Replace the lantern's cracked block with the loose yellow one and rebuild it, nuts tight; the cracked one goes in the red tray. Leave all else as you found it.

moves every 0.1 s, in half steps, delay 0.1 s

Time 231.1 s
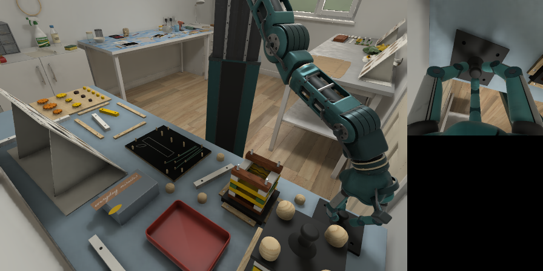C536 R592614327500600500434500575034t500474653i522513652m479512652e555530395

Ri502501500
hold
hold
hold
R500486500
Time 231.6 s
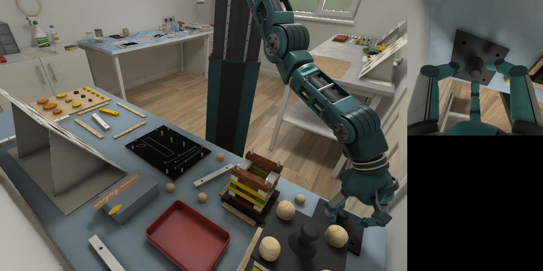C536 R592614327500600500434500575046t500469652i527516652m473516652e555530395

R500462500
R486440503500494500500
R462428510500482500500
R434430517502472501500
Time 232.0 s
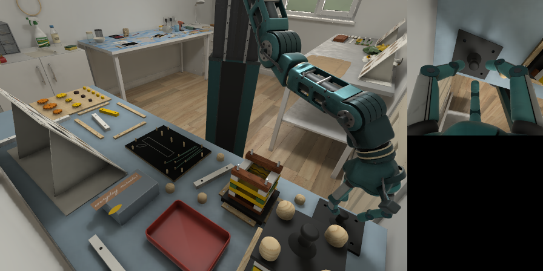C536 R590604327500600499431501572046t500469652i527516652m473516652e553534399

R409436522502466501500
R393444525502464501500
R388448527502462501500
R388452527502462501500
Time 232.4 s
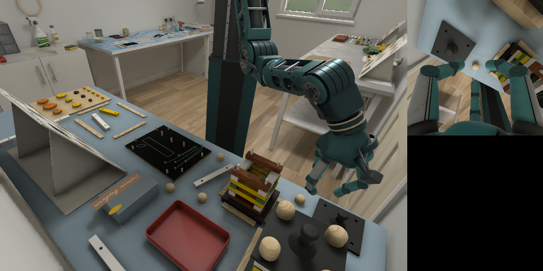C536 R570591332500600499415500553046t500469652i527516652m473516652e542542405

R386456527502462501500
R384462526502462501500
R384468526502464501500
R404488523504470501500
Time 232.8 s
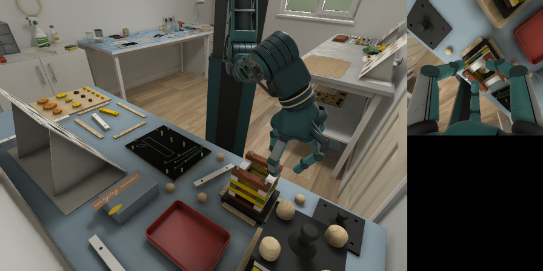C536 R546581338500600499404500527046t500469652i527516652m473516652e530544407

R438516514504478501500
R468526505502486501500
R490514503
R500504500
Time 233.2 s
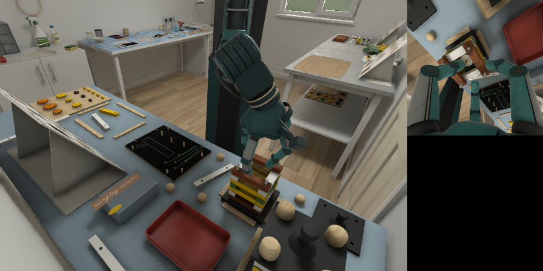C536 R534584341500600500401500513046t500469652i527516652m473516652e524544407

R500500500
hold
hold
R500522500
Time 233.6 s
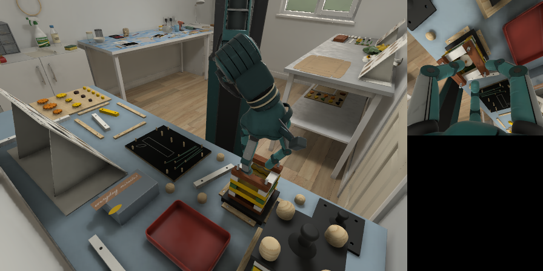C536 R534584341500600500401500513046t500469652i527516652m473516652e524544407

R501542498
R502548501
R502542501
R500524500
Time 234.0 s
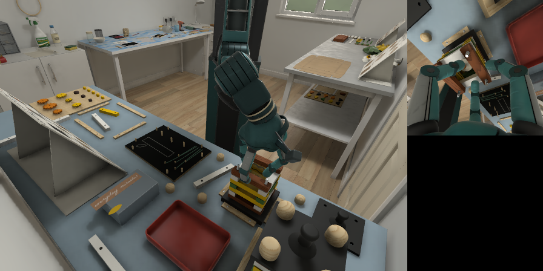C536 R534592341500600500401500513046t500469652i527516652m473516652e524544408

hold
R498500499
R500500500
Rt500502500i498499500m501499500
Rt500508500i494496500m506497500
Rt500503500i499499500m501499500
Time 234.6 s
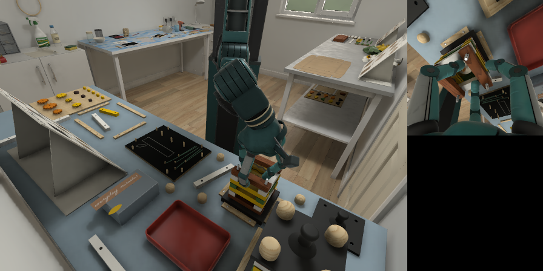C536 R534594341500600500401500513046t500469652i527515652m473516652e524545408

Rt500504499i495497499m505497499
Rt500502500i499499500m501500500
Rt500504501i497498501m503498501
Rt500503501i497498501
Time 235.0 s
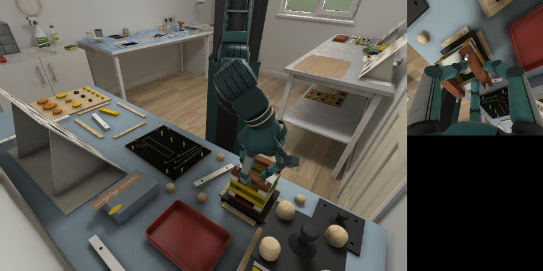C536 R534594341500600500401500513035t500475652i522513652m477513652e524545408

Rt500503500i496498500m503498500
Ri498499499m501499499
Rt500505498i495497498m505497498
R500496500i496498498m503498499
R500476500
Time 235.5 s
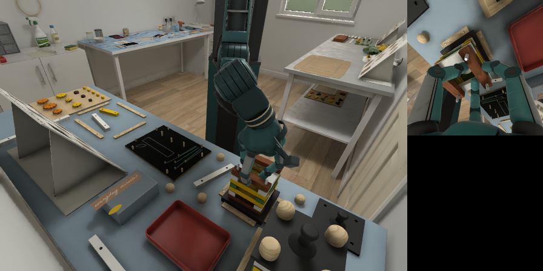C536 R534594341500600500401500513029t500478652i520512652m480512652e524545408

R500452500i495497498
R500438500t500501500
R506436502
R533442514503496499500
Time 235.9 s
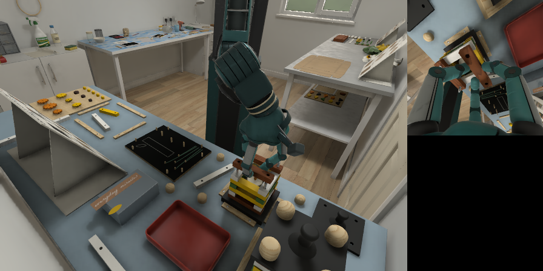C536 R534585341500600499401500514027t500480652i520512652m481511651e524544407

R564450530
R589472541500496500500t500502499m502500499
R604498546500494500500t500503499i494496498m503499499
R604522546500494500500i494496497m503499499
